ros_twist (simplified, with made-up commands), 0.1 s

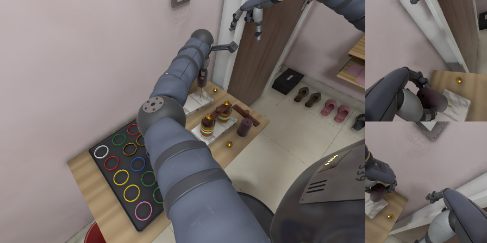R 540 -360 323, 0 0 -100, 100 0 0, 96, tips 15 -12 123, 24 105 124, 6 106 125, -10 40 66, -22 39 60. L 606 -214 179, 0 -1 -100, -71 71 0, 40, tips 15 -18 124, 24 -72 125, 6 -74 125, -10 -43 56, -22 -42 51. Base. Camera 209 222 645, 45 -35 -82, -65 -76 -3

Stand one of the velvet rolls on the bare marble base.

right_twist: {linear: {x: 0.000, y: 0.000, z: 0.000}, angular: {x: 0.00, y: 0.00, z: 0.00}}
right_gripper: {position: 0.096}
right_thumb: {thumb_x: 0.000, thumb_y: 0.000, thumb_z: 0.000}
right_index: {index_x: 0.000, index_y: 0.000, index_z: 0.000}
right_middle: {middle_x: 0.000, middle_y: 0.000, middle_z: 0.000}
right_ring: {ring_x: 0.000, ring_y: 0.000, ring_z: 0.000}
right_little: {little_x: 0.000, little_y: 0.000, little_z: 0.000}
left_twist: {linear: {x: -0.002, y: 0.001, z: -0.141}, angular: {x: 0.00, y: 0.00, z: 0.00}}
left_gripper: {position: 0.025}
left_thumb: {thumb_x: 0.000, thumb_y: 0.000, thumb_z: 0.000}
left_index: {index_x: 0.000, index_y: 0.000, index_z: 0.000}
left_middle: {middle_x: 0.000, middle_y: 0.000, middle_z: 0.000}
left_ring: {ring_x: 0.000, ring_y: 0.000, ring_z: 0.000}
left_little: {little_x: 0.000, little_y: 0.000, little_z: 0.000}
cmd_vel: {linear: {x: 0.000, y: 0.000}, angular: {z: 0.00}}
